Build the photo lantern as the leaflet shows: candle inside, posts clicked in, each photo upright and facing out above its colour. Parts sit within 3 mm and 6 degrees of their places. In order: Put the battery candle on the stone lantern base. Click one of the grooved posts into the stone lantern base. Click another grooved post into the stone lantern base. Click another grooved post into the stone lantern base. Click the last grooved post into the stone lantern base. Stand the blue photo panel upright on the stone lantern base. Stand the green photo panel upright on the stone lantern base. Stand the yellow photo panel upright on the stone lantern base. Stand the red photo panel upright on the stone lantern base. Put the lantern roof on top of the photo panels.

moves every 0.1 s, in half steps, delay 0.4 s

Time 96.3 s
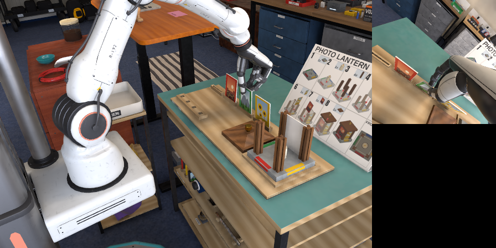C533 R550643532483598491586519548000t521549677i530567670m505566669r486561579l469560572e465527455

R504394473500514500500
R503388461499522502500
R506394450499530502500
R508418431499540502500
R509446414500550504500
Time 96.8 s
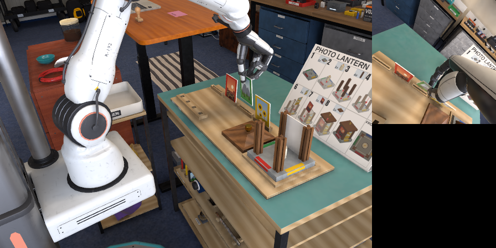C533 R550624530484598492588518545000t521549677i530567670m505565669r486561579l469560572e459521449

R512472404500556504500
R514488399499558502500
R511494397499558502500
R510494399499558502500
R510496399499560502500
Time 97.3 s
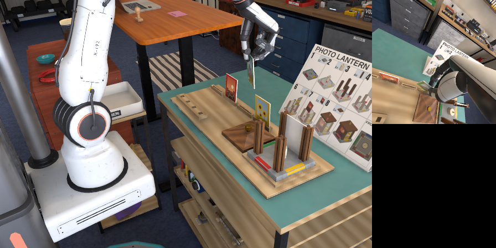C533 R552603513481598501598519510000t521549677i530567670m505565668r486561579l469560572e451515440

R509496396499560502500
R508494398499560502500
R508494398499560502500
R509496405499556502500
R508498411499552502500
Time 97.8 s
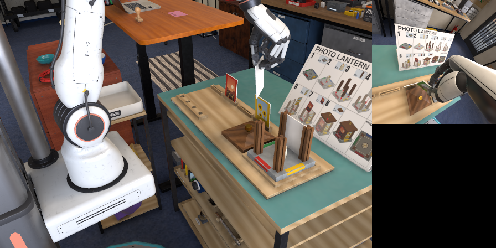C533 R555601486483598514588521457000t521549677i530567670m505565668r486561579l469560572e447513433

R506510436499536502500
R503520461497522501500
R500520482
R498514495497504501500
hold
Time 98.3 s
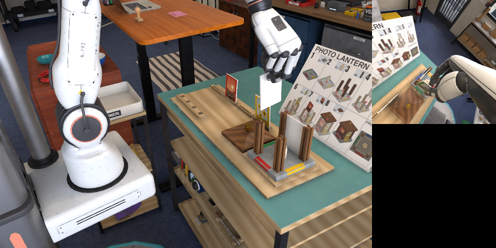C533 R557600462492597523554524420000t521549677i530567670m505565668r486561579l469560572e447513430

R498502499
hold
hold
R501506498504496500500
R502512496507494499500
